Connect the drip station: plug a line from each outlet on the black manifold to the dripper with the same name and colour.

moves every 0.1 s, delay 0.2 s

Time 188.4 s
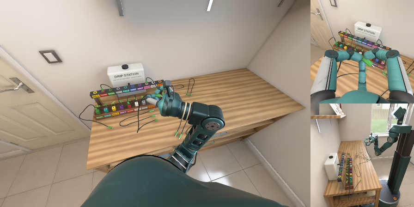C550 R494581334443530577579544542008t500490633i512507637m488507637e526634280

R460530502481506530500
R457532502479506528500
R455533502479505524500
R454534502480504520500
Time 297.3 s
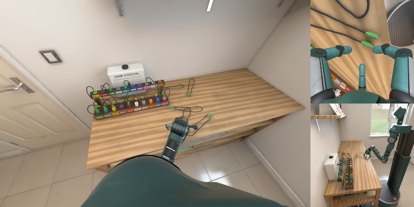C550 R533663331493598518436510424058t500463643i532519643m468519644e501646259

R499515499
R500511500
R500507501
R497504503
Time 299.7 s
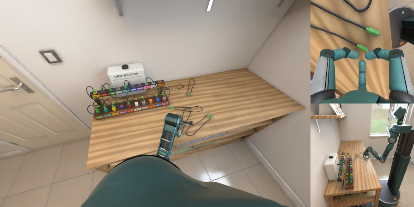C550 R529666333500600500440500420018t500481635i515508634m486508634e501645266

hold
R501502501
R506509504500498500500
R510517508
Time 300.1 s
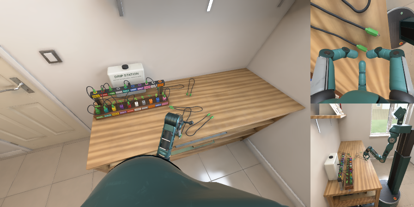C550 R529666332500600500440500420024t500480636i517510636m483510637e501645266

R509519507500498500500
R506515504
R502511502
R500508501
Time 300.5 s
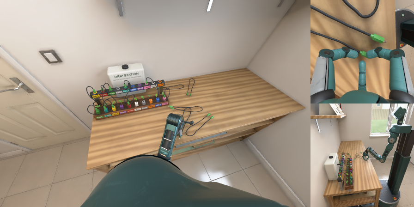C550 R532672335500600499442499418024t500480636i517510637m483510637e502645266

R499506500
Rt500499502
R499504499
Rt500501503i498499500m503499500
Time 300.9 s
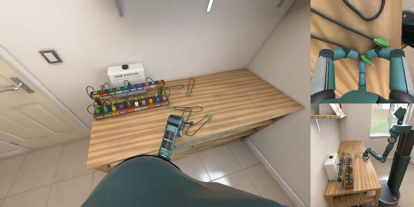C550 R533675336500600500442500418023t500481635i517510637m483510637e502645265

Rt500503502i496497500m504497500
Rt500498502
Ri495497500m505497500
Ri500500499m505497500
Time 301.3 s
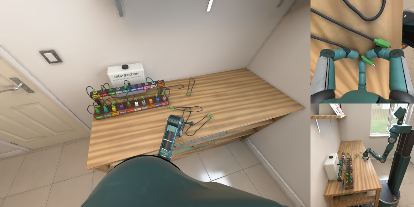C550 R533675336501600501442501418020t500482635i516509637m484509637e502645265

Rt500500501i497498498m503499498
Rt500505499i492495494m507496494
Rt500509496i486492490m513493489
Rt500511494i483490486m516491486
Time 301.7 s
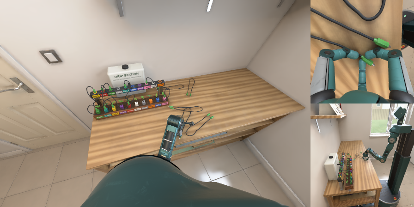C550 R533675336501600501442501418017t500481634i514508637m487507637e502645265

Rt500511495m516491487
Ri484491488
Ri483490488m516491488
R500501499t500505498m517490488
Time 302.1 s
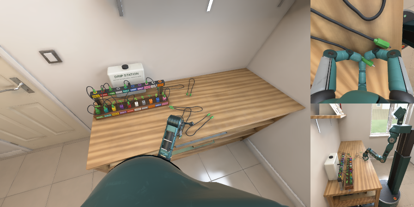C550 R533676336500600500442500418009t500490630i512507635m488507635e502645265

R500498499
R499494499
R499488500t500506497i482489487
R500484500i482489486m518490486
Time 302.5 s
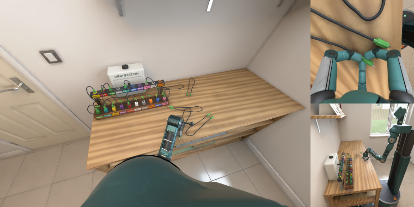C550 R533675335500600500442500418008t500490632i512507636m488507636e502645265

R500480500i481489486
R500480500t500507495m519489485
R500486500
hold
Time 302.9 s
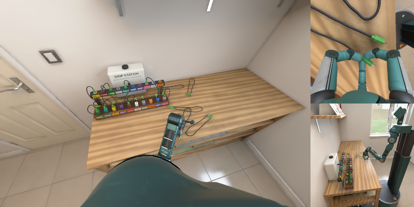C550 R533669335500600500442500418008t500491633i512507636m488507636e503644268

R500500500
Ri480489485
R497498502502500500500
R485489510511495495500
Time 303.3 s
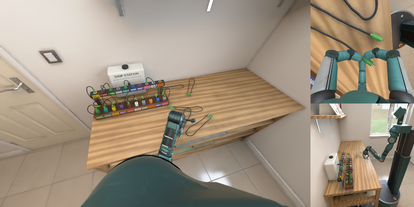C550 R533665335500600500442500418008t500491633i512507637m488507637e503644269

R470479519521490491500
R459474525528487489500
R454474528531486489500
R453475530532484490500
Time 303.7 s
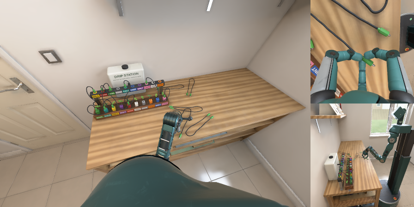C551 R527661340506599515449516416008t500491633i512507637m488507637e500645264

R454475532533483492500
R454475533533482493500
R453476532532482494500
R452476533531481494500
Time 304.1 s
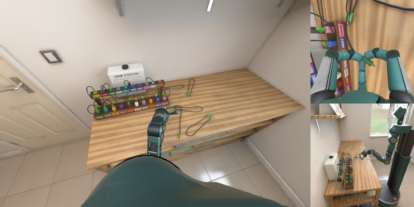C550 R508649354511580559473560425008t500491633i512507637m488507637e495647250

R453477535530481495500
R459480536527482496500
R464484537523483497500
R473494541517486497500
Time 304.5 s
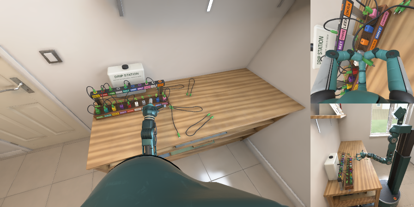C550 R488638369497545589496589455008t500491633i512507637m488507637e495647247

R481507544511488497500
R488513539505491498500
R493514528501494499500
R497509515
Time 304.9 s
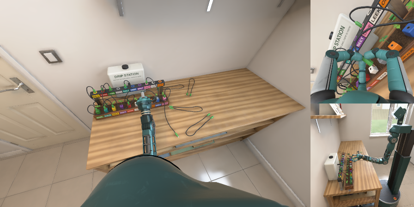C550 R475634386479522595508598479008t500491633i512507637m488507637e494646262

R499504505
hold
hold
hold
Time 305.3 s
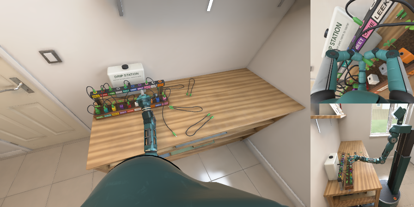C550 R473638394475521594510598481008t500491633i512507637m488507637e493644270

hold
hold
hold
hold
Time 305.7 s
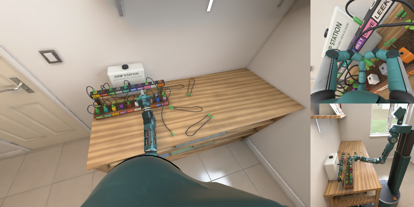C550 R473638394475521594510598481008t500491633i512507637m488507637e493644270

R500508503
R500516505
R500516504
R500512501
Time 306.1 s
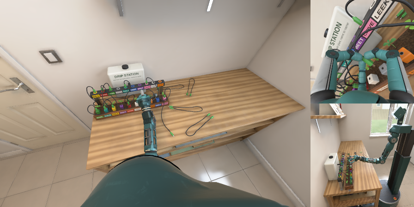C550 R473640394475521594510598481008t500491633i512507637m488507637e493644271

R500509500
R499508500
R500506500
R500506499
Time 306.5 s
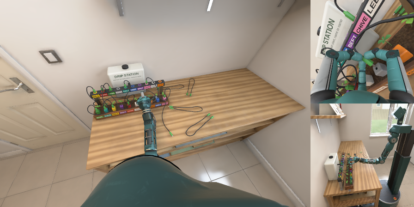C550 R473645395475521594510598481008t500491633i512507637m488507637e493643272

R501507496
R502507493
R503508491t500508494m520489484
R503509490
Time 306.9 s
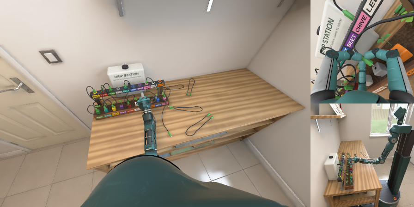C550 R473646395475520595510598482008t500491634i512507637m488507637e493643272

R503509489i480488484
R503511488t500509493i479488483
R503515489m521488482
R503519491
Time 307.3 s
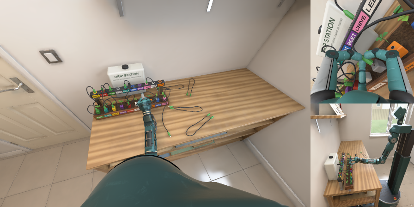C550 R473646392474519595510598482008t500490634i512507638m488507638e494644269

R503523492
R503526493
R502526494
R502525495t500511493i478487480m521488480
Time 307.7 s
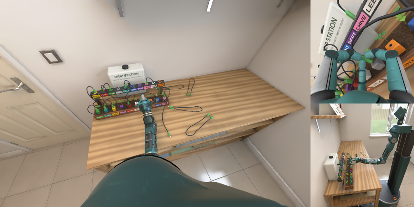C550 R474646391474517595509598485009t500489634i512507640m489507640e494645268

hold
hold
R502522495
R503519494
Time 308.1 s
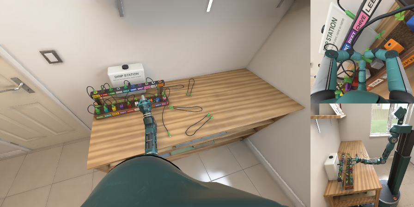C550 R474646390474516595509599486009t500489634i512507640m489507640e494645269

R504517494
R504517493
R503517494
R502517496
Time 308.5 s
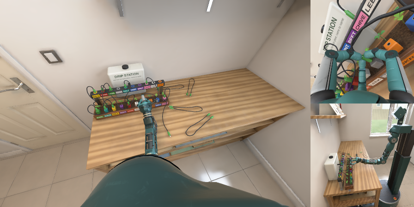C550 R474646389474518595509598484009t500489634i512507640m488507640e494645267

R502519496
R502521496
hold
hold
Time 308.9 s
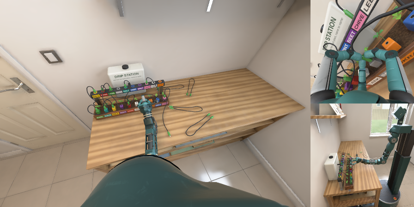C550 R474647389474517595509598485009t500490634i512507641m488507641e494645267

R501514497
R500508499
R500503499
R499500499
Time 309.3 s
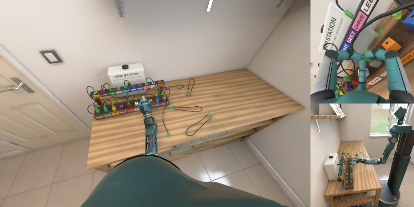C550 R474647389474518595509598484009t500490634i512507641m488507641e494645267

R499500499t500505497i484491484m516491484
Rt500496501i496498492m504498492
Rt500490503i504503496m495503496
Rt500488504i505503496m494503496
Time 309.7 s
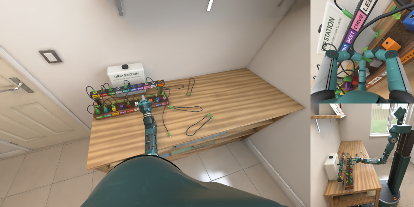C550 R474647388475521595509598481008t500491633i512507641m488507641e494645265

R500500499t500488505i505503497m495503497
Rt500490505i503502500m497502500
Rt500492504
Ri500500501m500500501
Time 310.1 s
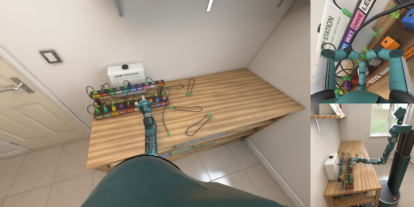C550 R474647388475521594510598481021t500482634i517510636m483510636e494645265

R500496498t500494504
R501494493
R503491487
R505490482t500501500
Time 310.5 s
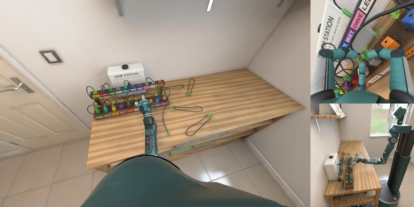C550 R474647388475521594510598480026t500478636i518510637m482510636e494645264

R507487476t500504498
R508485472t500505498
R508485472
R507487475
